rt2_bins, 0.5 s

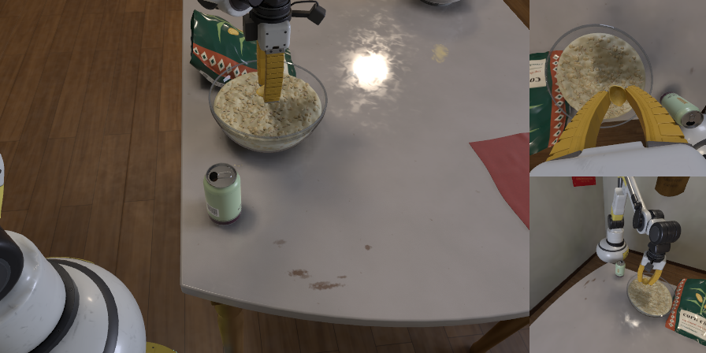R 410 -424 152, -1 0 -100, -100 -8 1, 30. Camera -253 -327 706, 62 -9 -78, -12 -99 2

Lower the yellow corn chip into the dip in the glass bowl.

0 154 125 94 128 128 128 193
